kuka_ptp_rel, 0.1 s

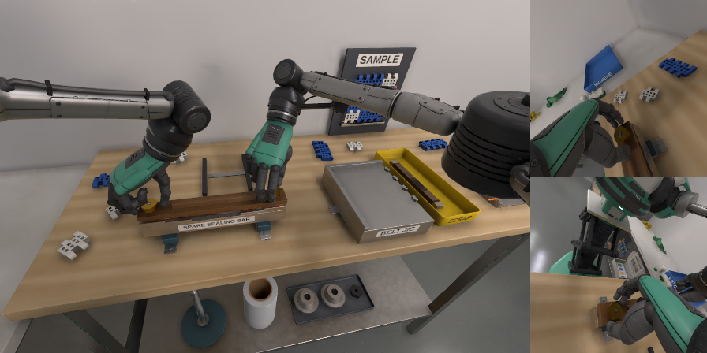R joints 101 27 -96 61 130 -100 -107, 516 -121 949, -1 0 -100, -81 59 1, 39, tips 15 20 124, 23 74 126, 6 73 125, -10 40 66, -21 39 60. L joints 117 18 -116 85 94 -106 154, 518 130 946, 1 0 -100, 7 -100 0, 38, tips 14 -20 124, 24 -73 125, 7 -73 125, -10 -40 66, -21 -40 59. Torso joints 231. Base. Head -12 31. Camera 150 -18 1292, 75 -17 -63, -20 -98 3

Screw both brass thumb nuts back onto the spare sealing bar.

R: PTP_REL {A1 0.03, A2 0.15, A3 0.01, A4 0.24, A5 0.00, A6 0.04, A7 0.08}
L: GRIP(38.2)
